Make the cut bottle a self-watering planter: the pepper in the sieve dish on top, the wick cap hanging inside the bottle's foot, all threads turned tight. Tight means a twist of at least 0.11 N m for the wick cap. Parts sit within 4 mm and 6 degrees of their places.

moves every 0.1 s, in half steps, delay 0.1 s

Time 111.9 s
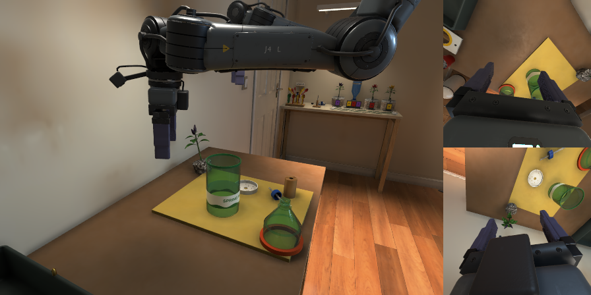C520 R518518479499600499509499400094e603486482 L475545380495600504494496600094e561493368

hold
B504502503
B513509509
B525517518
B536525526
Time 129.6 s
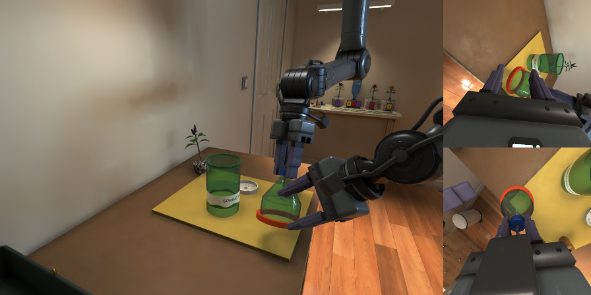C520 R542563387486594468445520581031e611501468 L535565356444568548477431569054e589461277

R496474522477436543500e507488579 L468462513570470436500
R496476522480440548500e497482588 L470462514565470429500
R496476522481442553500 L473462517560472423500
R497476524483446556500 L478464518555476419500
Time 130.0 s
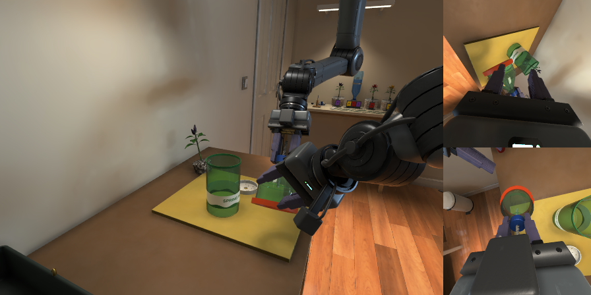C520 R541557392476580445410503543031e613498485 L528557359463560571429432521050e576454270

R500476527485448558500 L479464519550478415500
R500474527485452562500 L485462520544482410500
R498472528486456566500 L487462524540484408500
R499472530488462570500 L490464524535488404500
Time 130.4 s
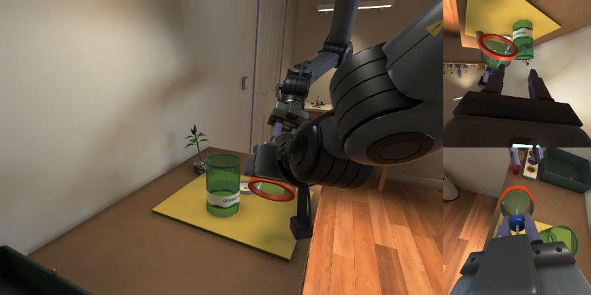C520 R541552398469560426407463509031e612491503 L524548363486547587401488491050e568453269

R502472533488466573500 L494464529529492403500
R502472533489470574500 L498464531522498403500
R503470535492474575500 L502464533517502400500
R503466539491478577500 L505464538511506399500
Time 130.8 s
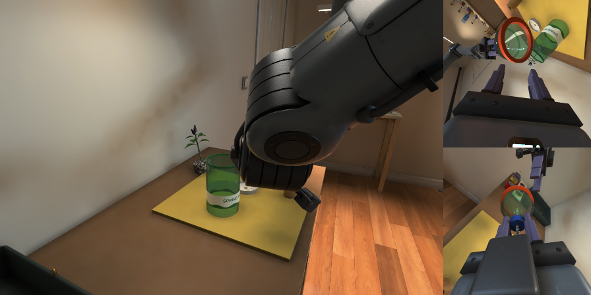C520 R541544407463531412447415492031e612483515 L523539370513526596427568492050e559463275

R503466542491484577500 L511468544505510401500
R505464545493490576500 L519472550501516401500
R505460545494494571500 L524478554498518411500
R504468537495496552500 L519486548498514445500
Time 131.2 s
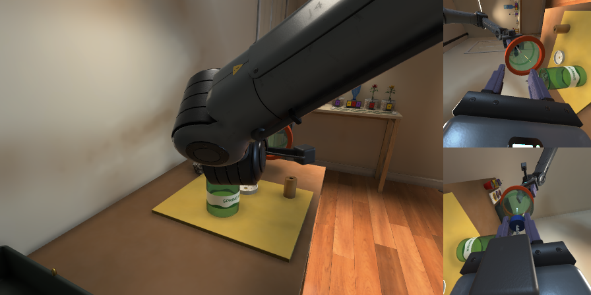C520 R542538415461507408496400494031e612480519 L526533380533508594483599497050e551472283

R502478523496498532500 L515496536498506477500
R500488510498500514500 L509502516
hold
L500500500
